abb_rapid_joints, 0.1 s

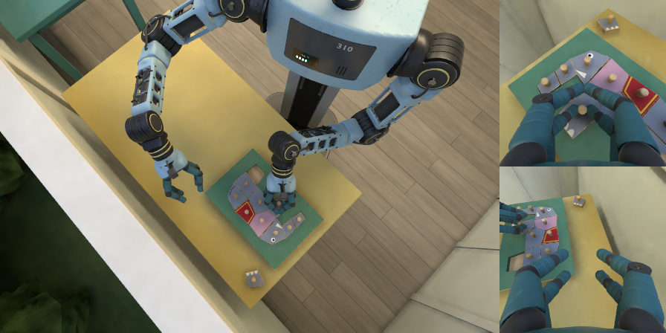R joints 22 53 -19 107 80 -66 59, 527 -212 148, 41 58 -70, 82 -57 0, 38, tips 19 -27 131, 19 27 131, -19 27 131, -19 -27 131. L joints 10 -2 -46 107 -33 -97 148, 464 44 59, 61 24 -75, 36 -93 -1, 0, tips 19 7 129, 19 -4 128, -19 -12 130, -19 12 130. Torso joints 680. Base. Camera 571 0 976, -20 -9 -97, -38 92 -1
T_ROB_R: MoveAbsJ [21.6,52.8,-19.2,107.5,80.1,-65.6,59.4], vmax, fine, tool0;
T_ROB_R: g_MoveTo 38.1;
T_ROB_R: Set_thumb [18.6,-27.1,130.7];
T_ROB_R: Set_index [18.6,27.1,130.9];
T_ROB_R: Set_middle [-18.6,27.3,131.3];
T_ROB_R: Set_ring [-18.6,-27.0,131.0];
T_ROB_L: MoveAbsJ [9.6,-2.1,-46.3,107.0,-32.6,-96.5,148.5], vmax, fine, tool0;
T_ROB_L: g_MoveTo 0.0;
T_ROB_L: Set_thumb [18.6,7.2,129.0];
T_ROB_L: Set_index [18.6,-4.2,128.4];
T_ROB_L: Set_middle [-18.6,-12.2,129.9];
T_ROB_L: Set_ring [-18.6,12.1,129.8];
Set_torso [679.7];
Set_base [0.0,0.0,0.0];

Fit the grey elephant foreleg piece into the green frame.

T_ROB_R: g_MoveTo 37.8;
T_ROB_R: Set_thumb [18.6,-27.2,130.7];
T_ROB_R: Set_index [18.6,27.2,130.8];
T_ROB_R: Set_ring [-18.6,-27.0,130.9];
T_ROB_L: MoveAbsJ [9.1,-1.8,-46.3,106.8,-32.7,-95.9,148.9], vmax, fine, tool0;
T_ROB_L: Set_thumb [18.6,1.1,126.1];
T_ROB_L: Set_index [18.6,5.8,123.4];
T_ROB_L: Set_middle [-18.6,2.9,122.8];
T_ROB_L: Set_ring [-18.6,-2.8,122.9];
Set_base [0.1,-0.1,0.0];
